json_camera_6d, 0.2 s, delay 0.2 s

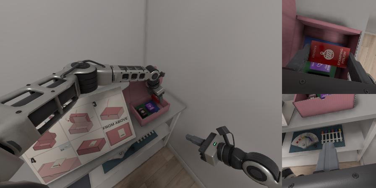R 229 206 445, -51 -1 86, 79 -41 46, 0. L 104 22 618, 26 60 76, 55 56 -62, 71. Base. Head 10 42. Camera 543, 0 -74 -67
{"right": {"position": [0.229, 0.206, 0.445], "rotation": [-0.353, -0.911, -0.214, 0.787, -0.413, 0.458], "gripper": 0.000}, "left": {"position": [0.104, 0.022, 0.618], "rotation": [0.796, -0.577, 0.182, 0.547, 0.558, -0.624], "gripper": 0.071}, "base": [0.000, 0.000, 0.000], "head": [0.176, 0.733]}

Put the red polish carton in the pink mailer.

{"right": {"position": [0.229, 0.206, 0.446], "rotation": [-0.353, -0.911, -0.214, 0.787, -0.413, 0.458], "gripper": 0.000}, "left": {"position": [0.107, 0.064, 0.659], "rotation": [0.796, -0.577, 0.182, 0.547, 0.558, -0.624], "gripper": 0.061}, "base": [0.000, 0.000, 0.000], "head": [0.173, 0.732]}
